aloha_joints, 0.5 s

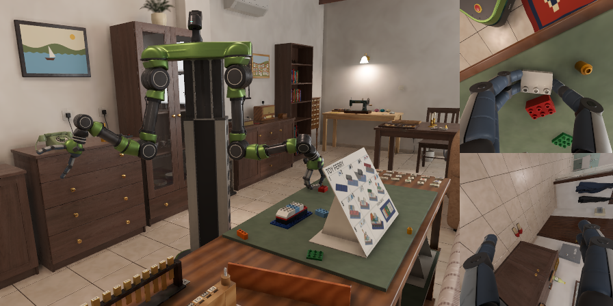R joints 44 8 120 0 -109 1, 467 -592 1016, 61 -60 -52, 36 -38 85, 126, tips 0 -75 146, 12 74 147, -12 74 147. L joints 76 -7 111 -27 -75 -136, 127 605 829, 0 0 -100, -50 86 0, 42, tips 0 30 145, 12 -29 147, -12 -29 147. Torso joints 641. Base. Camera 1803 413 1350, -97 -14 -20, -14 99 -3
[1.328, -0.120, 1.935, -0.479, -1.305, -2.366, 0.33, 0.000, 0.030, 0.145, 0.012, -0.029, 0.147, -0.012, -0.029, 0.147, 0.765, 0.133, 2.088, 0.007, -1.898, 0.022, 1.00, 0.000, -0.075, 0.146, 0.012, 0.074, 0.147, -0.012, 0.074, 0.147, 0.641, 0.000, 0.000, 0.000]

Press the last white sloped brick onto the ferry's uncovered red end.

[1.322, -0.113, 1.980, -0.476, -1.354, -2.386, 0.21, 0.000, 0.004, 0.135, 0.012, -0.007, 0.140, -0.012, -0.007, 0.140, 0.765, 0.133, 2.088, 0.007, -1.898, 0.022, 1.00, 0.000, -0.075, 0.146, 0.012, 0.074, 0.147, -0.012, 0.074, 0.147, 0.641, 0.000, 0.000, 0.000]
